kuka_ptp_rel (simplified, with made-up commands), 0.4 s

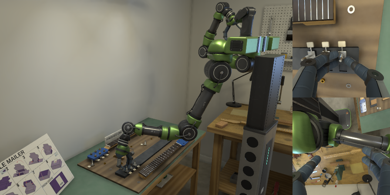R joints 14 93 114 9 104 -9, 221 -272 1647, -17 4 -98, 99 0 -17, 90, tips 0 -54 146, 12 53 147, -12 53 147. L joints 45 17 82 -25 -79 -135, 410 607 917, -7 -14 -99, -3 99 -14, 12, tips 0 15 145, 12 -14 147, -12 -14 147. Torso joints 736. Base. Camera -482 1393 1672, 66 -70 -27, -73 -68 1

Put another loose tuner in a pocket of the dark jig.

R: GRIP(90.1)
L: PTP_REL {A1 -1.40, A2 -0.45, A3 7.13, A4 -1.83, A5 -7.62, A6 3.20}
L: GRIP(13.9)
L: SET_thumb({thumb_x 0.0, thumb_y 1.1, thumb_z 0.0})
L: SET_index({index_x 0.0, index_y -1.5, index_z 0.0})
